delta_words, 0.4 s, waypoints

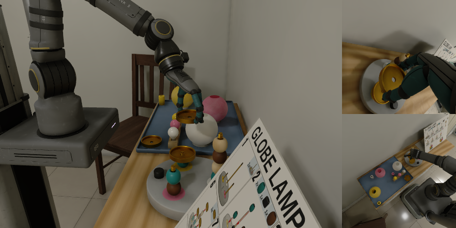R 40 242 596, 1 100 1, 58 0 -81, 63, tips 13 2 105, 18 79 107, 4 77 105. Base. Camera 410, -1 38 93, 100 3 0

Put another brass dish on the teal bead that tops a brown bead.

R left 34 down 20 near 101 tipnear 1 cw 14 close 15t501515501i500495501m500491499 B500500500
